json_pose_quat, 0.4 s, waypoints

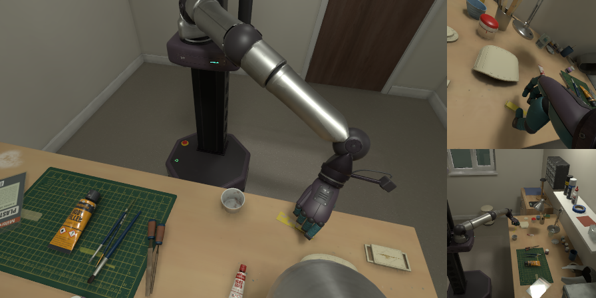R 610 469 45, 0 0 -100, 92 -40 0, 16, tips 17 25 107, 17 69 108, 6 44 74, -10 40 66, -21 39 60. Camera 928 297 632, -66 -14 -73, -23 97 1
{"arm": {"position": [0.610, 0.469, 0.045], "rotation": [0.000, 0.837, 0.547, 0.002], "gripper": 0.016, "thumb": [0.017, 0.025, 0.107], "index": [0.017, 0.069, 0.108], "middle": [0.006, 0.044, 0.074], "ring": [-0.010, 0.040, 0.066], "little": [-0.021, 0.039, 0.060]}}

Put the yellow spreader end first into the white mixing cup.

{"arm": {"position": [0.611, 0.470, -0.006], "rotation": [0.000, 0.841, 0.541, 0.000], "gripper": 0.017, "thumb": [0.018, 0.025, 0.106], "middle": [0.006, 0.044, 0.075], "ring": [-0.010, 0.041, 0.066]}}
